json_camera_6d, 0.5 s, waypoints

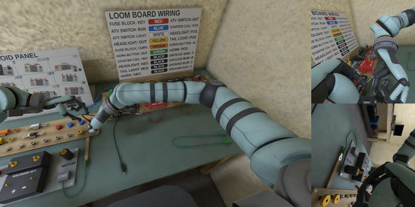R -247 83 495, -66 24 71, -41 67 -61, 0, tips 14 30 90, 16 47 91, 6 38 52. L -270 43 459, 57 70 43, -55 71 -43, 12, tips 13 -22 105, 13 -56 105, 5 -37 62. Base. Head -16 43. Camera 545, 3 -67 -74
{"right": {"position": [-0.247, 0.083, 0.495], "rotation": [0.626, 0.698, 0.348, -0.412, 0.674, -0.613], "gripper": 0.000, "thumb": [0.014, 0.030, 0.090], "index": [0.016, 0.047, 0.091], "middle": [0.006, 0.038, 0.052]}, "left": {"position": [-0.270, 0.043, 0.459], "rotation": [0.608, -0.008, -0.794, -0.553, 0.713, -0.431], "gripper": 0.012, "thumb": [0.013, -0.022, 0.105], "index": [0.013, -0.056, 0.105], "middle": [0.005, -0.037, 0.062]}, "base": [0.000, 0.000, 0.000], "head": [-0.279, 0.751]}

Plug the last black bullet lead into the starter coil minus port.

{"right": {"position": [-0.247, 0.083, 0.495], "rotation": [0.626, 0.698, 0.348, -0.412, 0.674, -0.613], "gripper": 0.000, "thumb": [0.017, 0.048, 0.079], "index": [0.019, 0.031, 0.079], "middle": [0.006, 0.038, 0.052]}, "left": {"position": [-0.270, 0.043, 0.459], "rotation": [0.608, -0.007, -0.794, -0.553, 0.713, -0.431], "gripper": 0.012, "thumb": [0.012, -0.022, 0.105], "index": [0.012, -0.057, 0.105], "middle": [0.005, -0.037, 0.062]}, "base": [0.000, 0.000, 0.000], "head": [-0.282, 0.751]}
